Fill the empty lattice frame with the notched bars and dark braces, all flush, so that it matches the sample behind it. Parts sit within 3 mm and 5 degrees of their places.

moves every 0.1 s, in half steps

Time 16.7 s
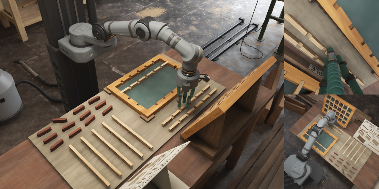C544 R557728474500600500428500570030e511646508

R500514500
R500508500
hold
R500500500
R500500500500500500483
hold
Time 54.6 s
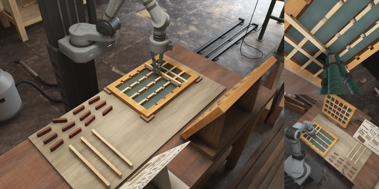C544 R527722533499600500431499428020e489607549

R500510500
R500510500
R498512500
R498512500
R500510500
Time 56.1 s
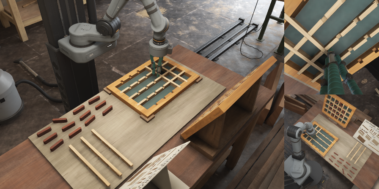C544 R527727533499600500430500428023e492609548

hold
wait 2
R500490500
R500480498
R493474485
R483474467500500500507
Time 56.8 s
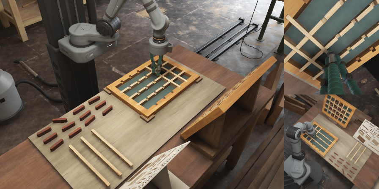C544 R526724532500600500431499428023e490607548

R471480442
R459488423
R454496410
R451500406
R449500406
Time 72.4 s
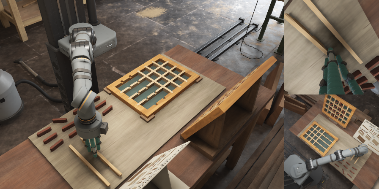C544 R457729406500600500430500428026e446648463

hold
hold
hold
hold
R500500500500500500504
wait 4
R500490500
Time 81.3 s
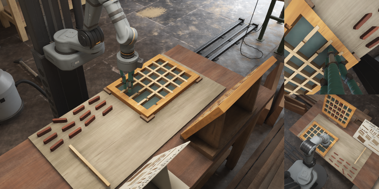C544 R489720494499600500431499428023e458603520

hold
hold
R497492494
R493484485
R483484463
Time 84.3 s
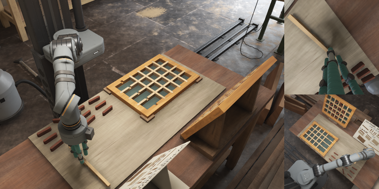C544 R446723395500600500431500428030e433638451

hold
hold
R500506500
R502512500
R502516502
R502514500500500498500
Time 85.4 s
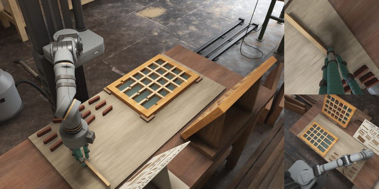C544 R447728395500600500431500428030e433640451

R500500500500500500483
R500502500
hold
hold
hold
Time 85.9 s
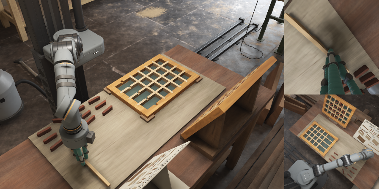C544 R447728395500600500431500428020e433640451

hold
hold
R500500500500500500504
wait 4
R500490500
R500476500
R500460500
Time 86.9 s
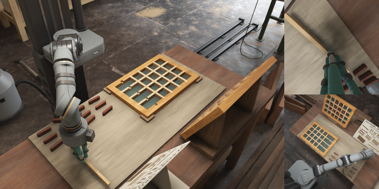C544 R447725395501600500430500428020e433639451

R502452504
R510458523
R522472546
R535482571
R542490589
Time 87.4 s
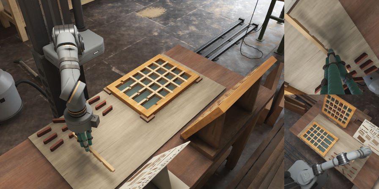C544 R452717407501600499431500428020e435628459

R545496600
R546498602
R546500602
R548502602
R548500602
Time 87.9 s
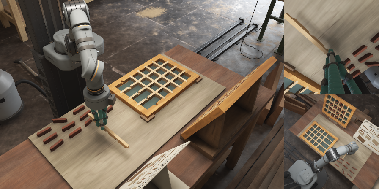C544 R463717431501600499431500428020e443614479

R548500602
R547500600
R547500600
R548500602
R547500600
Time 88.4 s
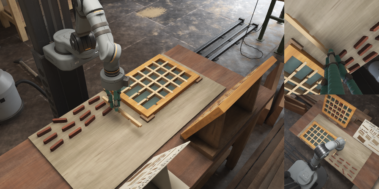C544 R476717459500600499431500428020e450607498

R547500600
R548500602
R547500600
R545502598
R542504591
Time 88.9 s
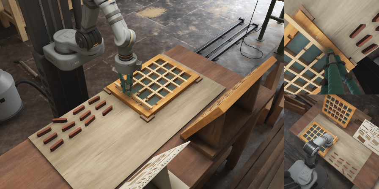C544 R489717488500600499431500428020e456603515

R537506577
R527510558
R518514539
R510512519
R503510508
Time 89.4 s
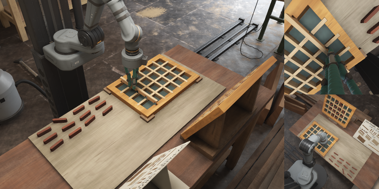C544 R495720500500600500431500428020e461604522

hold
hold
hold
R500500500
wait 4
R500502500
R500506500
R500508500
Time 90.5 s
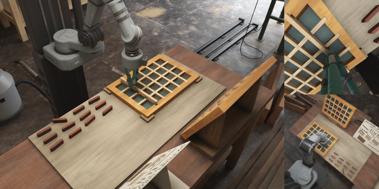C544 R495721500500600500431500428020e462604522

R500510500
R500512500
R500512500
R500510500
R500510500500502498500
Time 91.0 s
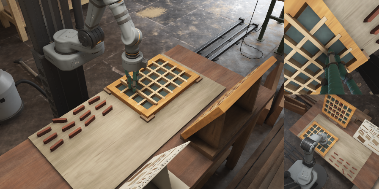C544 R495724500500600500431500428020e464605520

R500510500
R500510500
R500512500
R500510500
hold
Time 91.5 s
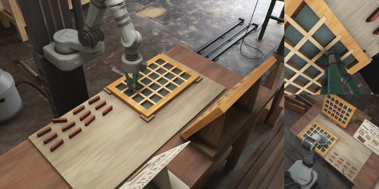C544 R495727500501600500430501428020e465606519

R500500500
hold
hold
R500500500500500500514
R500500500500500500503
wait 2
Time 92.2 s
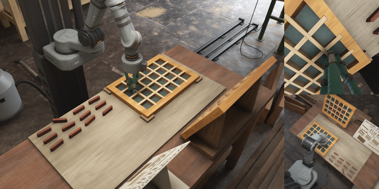C544 R495727500501600500430501428023e465606519

hold
hold
R500490500
R498480498
R493474491496508500500
R484474481494516503500
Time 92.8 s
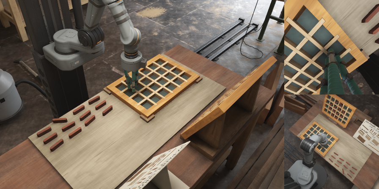C544 R493723499501600498427499431023e463604521

R473478470492524503500
R464484461490528503500
R462492459490532503500
R464496461488534503500
R466498461488534503500
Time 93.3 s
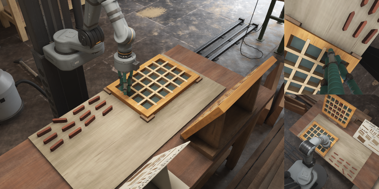C544 R484720488497599490411493455023e457603522

R466500463488534503500
R464500463488534503500
R467500465488534505500
R467500465488534505500
R466500463488534503500
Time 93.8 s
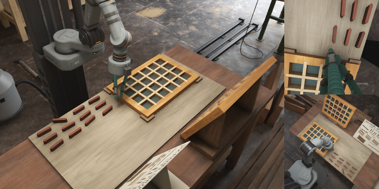C544 R475720478490598482402487486023e457603520

R464500459486532503500
R462502459488532503500
R464504461490530503500
R466506463490526503500
R471510472492518503500
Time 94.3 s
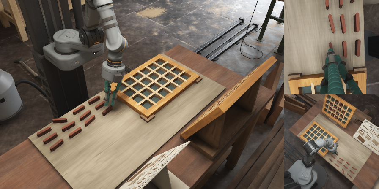C544 R466721468482596477402485515023e457605516

R480512480494510503500
R489510489
R497508494
R498504500500500500500
hold
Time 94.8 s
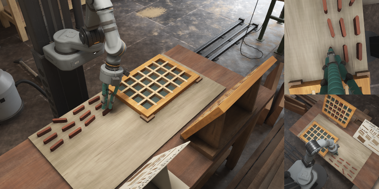C544 R463723466481595476403485518023e458606513

R500500500
hold
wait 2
R500504498
R500510498
R498514498
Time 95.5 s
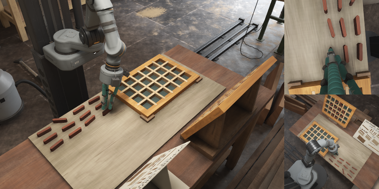C544 R463724465480595476403485518023e459607512

R498512498
R500514500
R500516500
R500510500
hold
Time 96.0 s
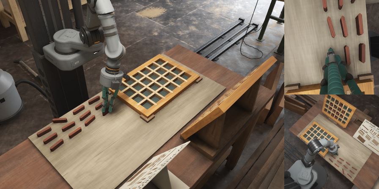C544 R463728465480595476403484518023e461608509

hold
R500500500500502500486
hold
hold
hold
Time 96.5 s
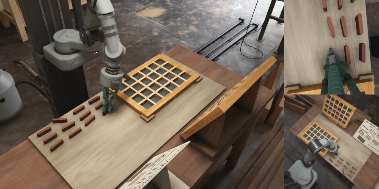C544 R463728465480595476403484518016e461608509

hold
hold
hold
R500500500498500500504
hold
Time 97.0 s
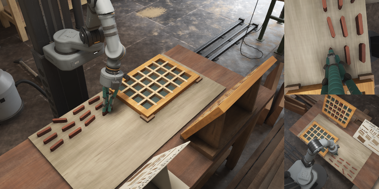C544 R463728465480595475403485518015e461608509

hold
hold
hold
hold
R500490500
R500478498
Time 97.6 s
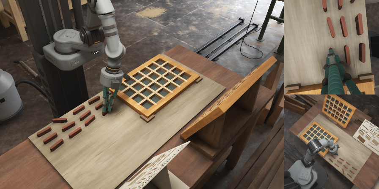C544 R463727465480595475403485519015e460608510

R500462498
R502452502500498500500
R517456514502496500500
R537468529502492502500
R562482545502488502500
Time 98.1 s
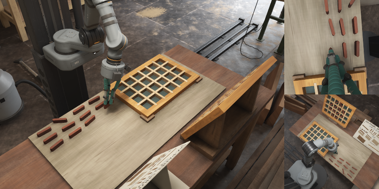C544 R467717468481595475402485515015e457604518

R578492557502484500500
R586496564502480500500
R587500568504478498500
R589502568504476498500
R588502566504476498500
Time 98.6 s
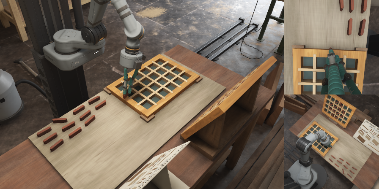C544 R489716485486595474401484497015e465605529

R588500566504476498500
R588500566504474498500
R588500566504474498500
R588502566504474498500
R589502568504474498500
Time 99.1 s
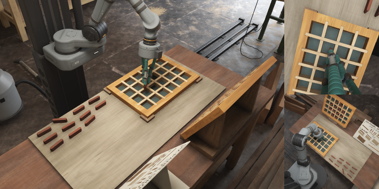C544 R513716503493596474405485473015e475608538

R587500568504476498500
R588500566504478498500
R588502564502478498500
R580504559502482498500
R567506552502486498500
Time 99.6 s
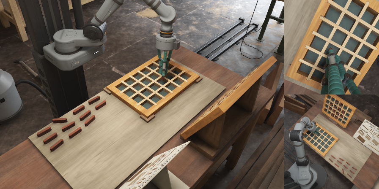C544 R536716521498597475412486455015e488614546

R550510538502490498500
R534514525
R519514512502498498500
R509510505
hold
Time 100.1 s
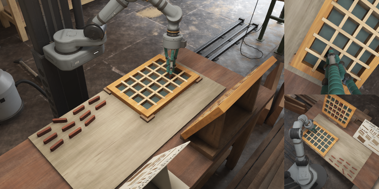C544 R544719528500597476414488450015e493619548

hold
hold
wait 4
R500502500
R498506500
R498508500
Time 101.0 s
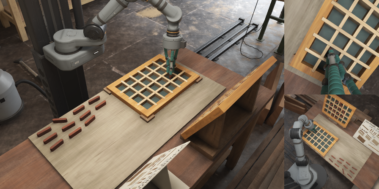C544 R544719528500597476414488450015e493619548

R498506500
R500506498
R500506496
R499506494
R500506496
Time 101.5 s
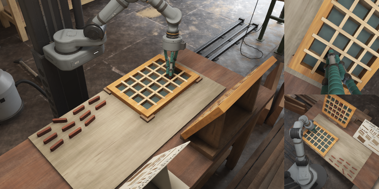C544 R544721527500597476414488450015e494619548

R500508500498500498500
R500510504494500499500
R500510504492500501500
R500510504492500501500
R500510502492500501500
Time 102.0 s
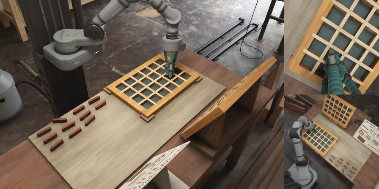C544 R544724528500596472414486451015e495620550

R498510502494500501500
R498508502496500500500
R500508500
R500508500
hold
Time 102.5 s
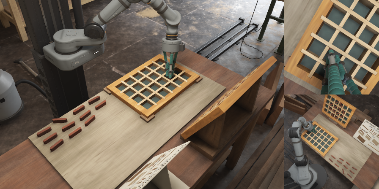C544 R544726528500595468414484451015e496622552

hold
R500500500500500500514
R500500500500500500506
hold
hold
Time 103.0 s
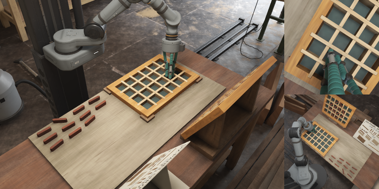C544 R544726528500595468414484451021e496622552

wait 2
R500492500
R498482498
R485474491500502500500
R468474481500508500500
R447480467500512500500
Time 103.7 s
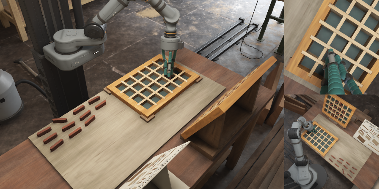C544 R541722526500595468413484453021e493618551

R428488456500516500500e458468484
R415494452500518500500e454470482
R409498450500520500500
R409500446500524502500
R409500446500526502500
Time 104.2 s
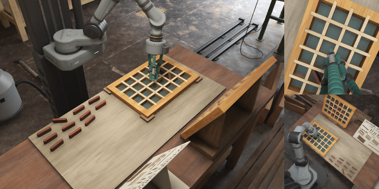C544 R519720513495595469406485469021e480610545

R411500448500526502500
R411500448500526502500
R411500448500526502500
R409500446500528502500
R409500448500528502500
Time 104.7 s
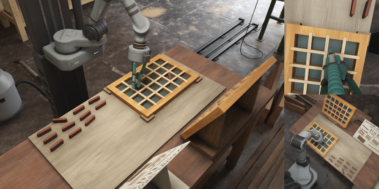C544 R494720498488595472401485493021e469605536

R409500448498526502500
R409500448498524502500
R411500448500524500500
R411500446500522500500
R413500448500520502500e476500476
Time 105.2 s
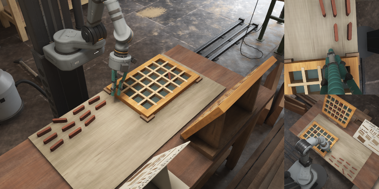C544 R470720484482595475402486515021e459603527

R424504455498516502500e484504483
R437506466498512502500e488506483
R453510472498508502500e493508485
R470512481498506502500e499510486
R485510491e503508492
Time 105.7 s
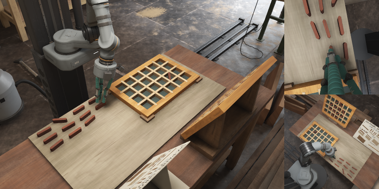C544 R455722475479595477404485525021e455605522

R496506496
R500504498
hold
hold
hold
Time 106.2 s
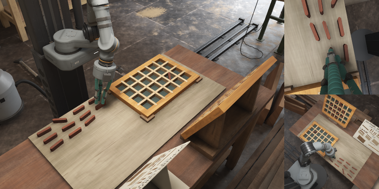C544 R454724474478595477405484526021e456606521

hold
R500504500
R500508500
R498512500
R498512500
R500512500
